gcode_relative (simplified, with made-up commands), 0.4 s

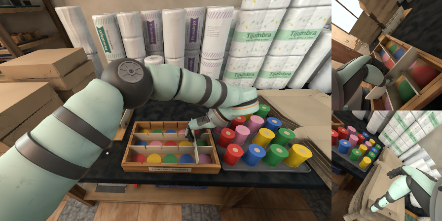R 350 -438 207, -1 0 -100, 100 0 -1, 81, tips 13 -10 103, 18 89 104, 3 90 105. L 488 4 66, -4 3 -100, 18 -98 -4, 0, tips 12 -34 104, 17 -44 105, 3 -45 104. Base. Head 14 29. Camera 195 19 447, 73 21 -65, 24 -97 -5

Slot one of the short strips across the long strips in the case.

T2 G91 G1 X0.2 Y0.6 Z-18.6 A0.0 B0.0 C0.0 S0.4
T2 M100 (thumb) 0.5 -1.6 -1.0
T2 M100 (index) -0.1 1.2 -0.1
T2 M100 (middle) -0.1 1.0 0.0
